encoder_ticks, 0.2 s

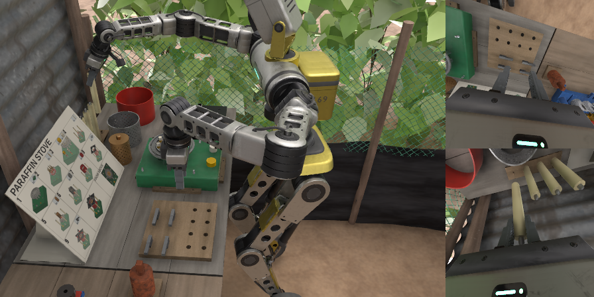R joints 98 31 -96 53 -97 72 -145, 673 -288 233, 41 -8 -91, 19 98 0, 22. L joints 127 67 -121 119 -76 87 -142, 367 290 226, 0 0 -100, 17 99 -1, 40. Torso joints 396. Base. Camera 363 1114 947, -10 -79 -60, -99 13 0
3162,2399,954,2649,940,2866,396,22,3497,2816,673,3405,1184,3038,432,40,396,0,0,2048

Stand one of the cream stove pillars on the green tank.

3221,2385,968,2651,954,2933,400,16,3497,2816,673,3405,1184,3038,432,40,396,0,0,2048
